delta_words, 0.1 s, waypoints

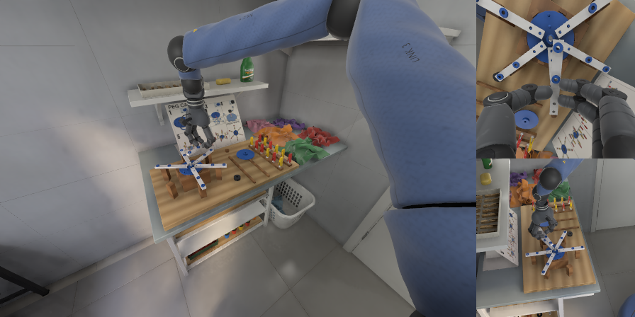R -163 363 615, -1 100 4, -81 -3 58, 9, tips 0 -17 159, 15 14 160, -15 14 160. Base. Head -10 35. Camera 515, 0 58 82, 100 0 0

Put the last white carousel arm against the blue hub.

R left 57 down 2 near 116 ccw 6 close 9t500505497i500497498m500497498 B500501500 E501500
